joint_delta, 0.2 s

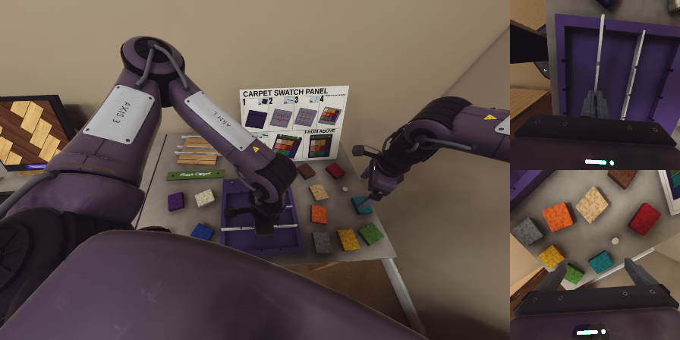R joints 116 37 -127 100 -66 16 -118, 500 -202 944, 0 0 -100, 100 -4 0, 110. L joints 101 21 -116 130 -69 -3 131, 284 75 880, -3 5 -100, 90 43 -1, 3. Torso joints 731. Base. Head 22 55. Camera 123 27 1431, 54 22 -82, 37 -93 0

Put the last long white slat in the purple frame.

L498500498498501496498497 B500500500
